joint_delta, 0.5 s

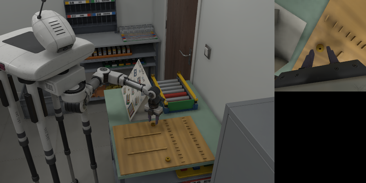R joints -112 87 98 108 -85 -84 -87, 493 404 48, 0 -1 -100, 100 1 0, 42. Torso joints 677. Base. Camera 1199 -785 1169, -48 69 -54, 83 56 -2

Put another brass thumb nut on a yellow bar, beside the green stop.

R504531521502477530498500 T499
